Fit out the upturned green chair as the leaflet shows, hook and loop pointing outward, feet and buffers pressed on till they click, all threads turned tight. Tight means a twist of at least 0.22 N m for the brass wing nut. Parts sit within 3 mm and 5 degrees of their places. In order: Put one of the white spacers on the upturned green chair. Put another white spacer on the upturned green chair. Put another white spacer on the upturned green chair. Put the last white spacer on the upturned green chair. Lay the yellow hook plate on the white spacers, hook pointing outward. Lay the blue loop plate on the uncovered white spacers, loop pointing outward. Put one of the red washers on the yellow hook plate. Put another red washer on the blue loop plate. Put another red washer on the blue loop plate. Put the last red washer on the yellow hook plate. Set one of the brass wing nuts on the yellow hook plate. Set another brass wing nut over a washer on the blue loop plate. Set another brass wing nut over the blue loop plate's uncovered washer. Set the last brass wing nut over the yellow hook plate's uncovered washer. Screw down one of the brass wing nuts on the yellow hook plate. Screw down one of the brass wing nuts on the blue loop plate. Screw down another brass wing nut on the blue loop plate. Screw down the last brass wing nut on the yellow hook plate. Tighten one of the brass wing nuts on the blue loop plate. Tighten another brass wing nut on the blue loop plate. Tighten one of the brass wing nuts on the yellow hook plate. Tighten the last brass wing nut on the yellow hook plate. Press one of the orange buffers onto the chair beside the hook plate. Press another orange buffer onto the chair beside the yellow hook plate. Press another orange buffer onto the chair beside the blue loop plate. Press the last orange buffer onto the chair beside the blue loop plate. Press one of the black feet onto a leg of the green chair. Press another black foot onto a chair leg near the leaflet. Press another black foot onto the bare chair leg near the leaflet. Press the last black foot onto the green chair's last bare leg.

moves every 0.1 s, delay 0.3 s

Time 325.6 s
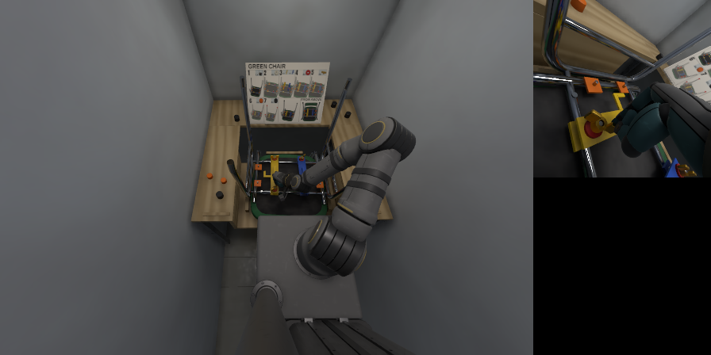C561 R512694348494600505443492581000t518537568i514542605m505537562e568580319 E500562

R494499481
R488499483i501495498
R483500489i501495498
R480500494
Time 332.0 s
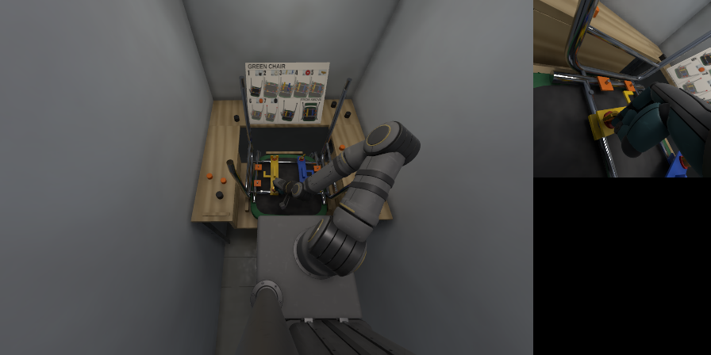C562 R517695337494600505443493582000t518537568i514541604m505537562e577583316 E500562

R489500510i500499500
Ri500499500
hold
Ri500502500
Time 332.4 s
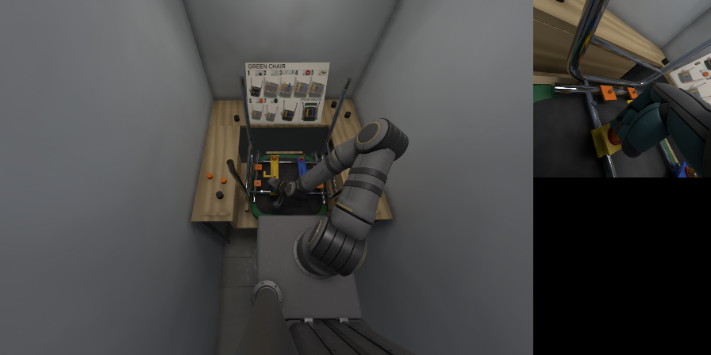C562 R511695339494600504442493581000t518537568i515536603m505537562e572583319 E500562

Ri499504501
Ri499504501
R500500502i499505501
R500500507i499506501
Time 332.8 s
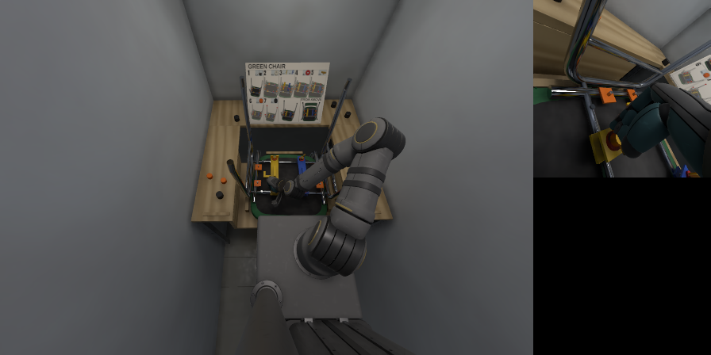C561 R505695342494600504442493581000t518536568i515536603m505537562e566583322 E500562

R501500513i499506501
R505501518i499507502
R509501518
R511501514i499507502
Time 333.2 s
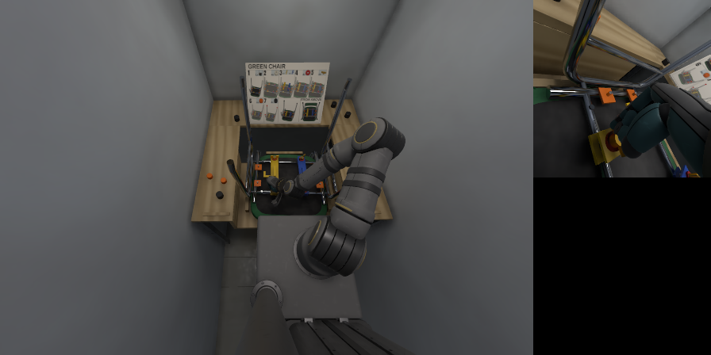C561 R505695343494600504442493581000t518536568i515537603m505537562e566583322 E500562

R512500509i499505501
R510500505i499505501
R509500503i499505501
Ri499506501
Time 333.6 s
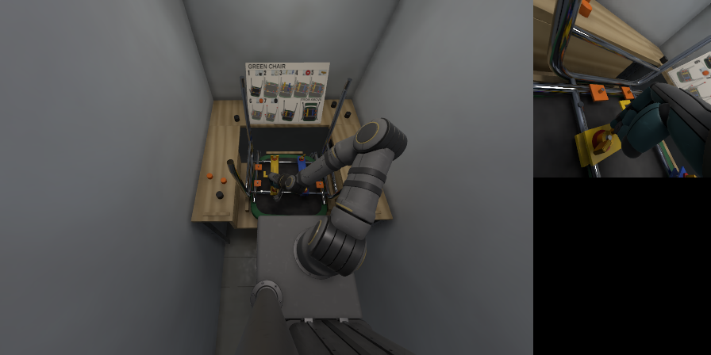C561 R507695348494600504442493581000t518537568i515539604m505537562e566582322 E500562

Ri499505501
Ri499505501
R503500500
hold
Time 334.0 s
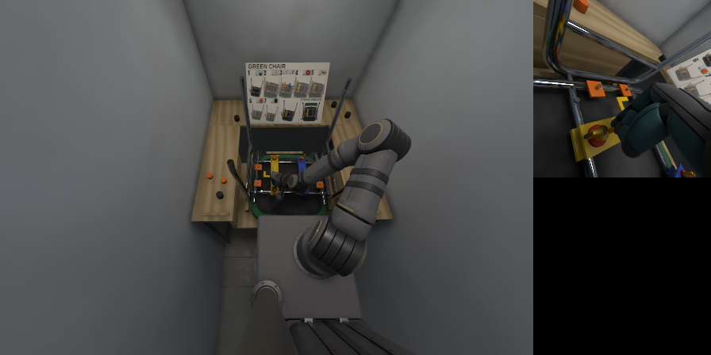C561 R509695349494600504442493581000t518537568i514540605m505537562e568582321 E500562

hold
R501493502
R500485503
R500477503
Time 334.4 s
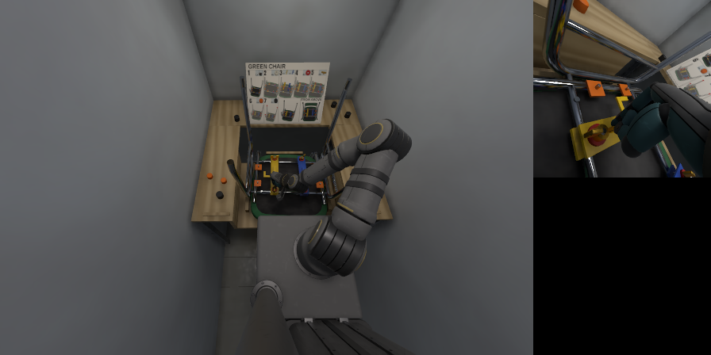C561 R509695348494600504442493581000t518537568i514541605m505537562e568582321 E500562

R500473502500500501500
R500478503i500501500
R499485505i500499500
hold
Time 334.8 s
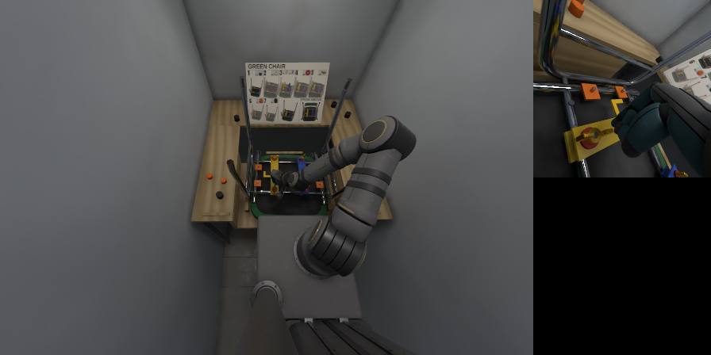C561 R509690349494600505442493581000t518537568i514541605m505537562e568579319 E500562

R499497503i500501500
hold
hold
Ri500499500
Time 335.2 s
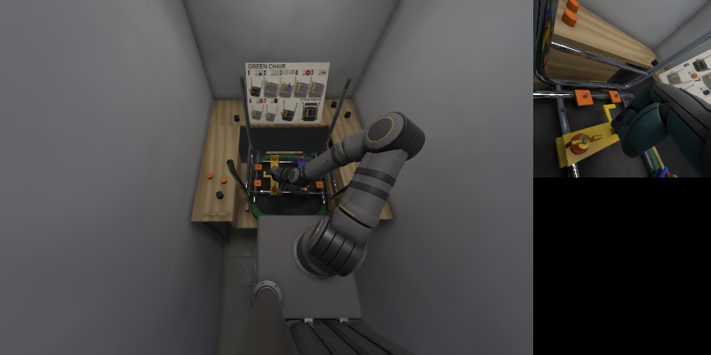C561 R509686350493600505442492581000t518537568i514540605m505537562e567573316 E500562

Ri500498500
Ri500500501
Rt500500506i499508502m500500503
Rt498493524i500524504m499503519
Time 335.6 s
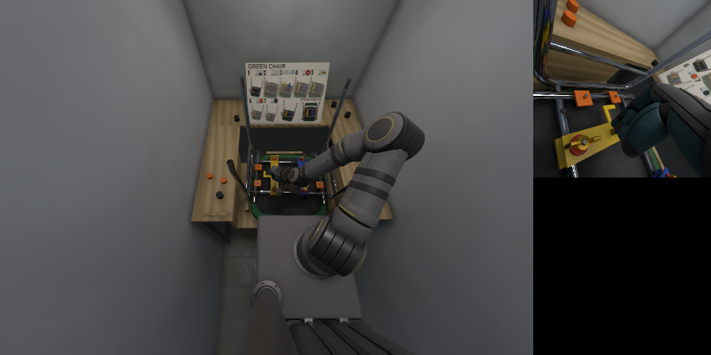C561 R508686351493600504442492581000t518537568i514540605m505537562e567573316 E500562

Rt496473536i501538502m499522537
Rt496457530i504538500m499544539
Rt497460515i505531497m501548525
Rt498473501i505519496m501533507
Rm501517499
